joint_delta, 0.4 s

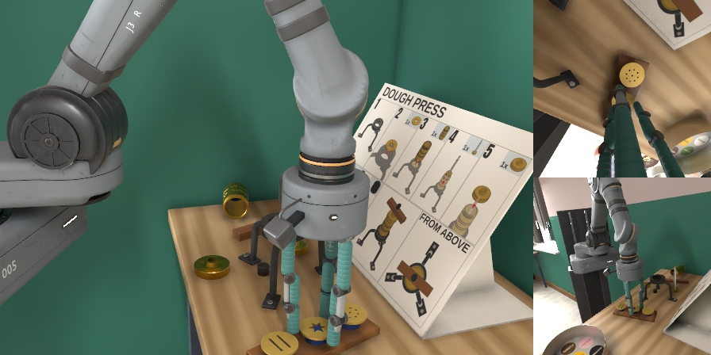R joints -19 11 26 128 -7 31 -105, 496 89 38, 0 0 -100, 97 25 0, 46. Torso joints 706. Base. Camera 525 -483 438, -16 93 -34, 98 17 1

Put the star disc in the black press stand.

R499500489505500501501494
